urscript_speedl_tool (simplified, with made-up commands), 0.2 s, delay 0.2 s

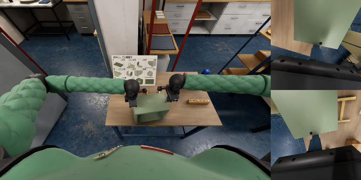R 234 654 370, 1 100 0, -14 0 99, 0. L -23 655 332, -1 100 0, 15 0 -99, 0. Base. Head 0 54. Camera 859, 0 82 57, 100 0 0

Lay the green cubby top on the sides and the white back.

right: speedl(in_tool([-0.029, -0.004, 0.014, 0.00, 0.00, 0.00]), a=5)
right: rq_move(254)
left: speedl(in_tool([-0.022, 0.005, 0.035, 0.00, 0.00, 0.00]), a=5)
left: rq_move(255)
set_base([0.000, 0.000, 0.00])
set_head([0.00, 0.00])
